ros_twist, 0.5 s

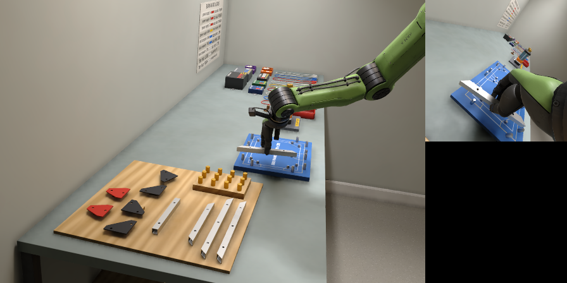R 331 -525 80, -3 -5 -100, -43 -90 6, 10, tips 15 35 124, 23 60 125, 6 59 126, -10 43 56. Base. Camera 1038 572 592, -40 -84 -36, -91 40 7

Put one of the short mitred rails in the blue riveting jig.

twist: {linear: {x: -0.036, y: 0.018, z: -0.028}, angular: {x: -0.02, y: 0.02, z: -0.25}}
gripper: {position: 0.000}
thumb: {thumb_x: 0.000, thumb_y: 0.000, thumb_z: 0.000}
index: {index_x: 0.000, index_y: 0.000, index_z: 0.000}
middle: {middle_x: 0.000, middle_y: 0.000, middle_z: 0.000}
ring: {ring_x: 0.000, ring_y: 0.000, ring_z: 0.000}
cmd_vel: {linear: {x: 0.000, y: 0.000}, angular: {z: 0.000}}
